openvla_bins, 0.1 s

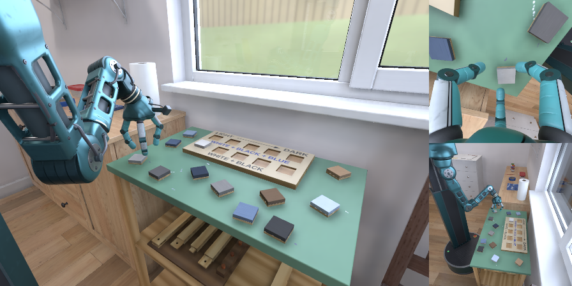R -223 8 708, 2 91 41, -68 32 -66, 64, tips 0 -40 152, 35 20 152, -35 20 152. Base. Camera 1107, -1 -91 -41

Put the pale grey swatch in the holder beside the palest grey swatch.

123 131 126 128 126 127 110 128 128 128 128 128 128 128 128 128 128 128 128
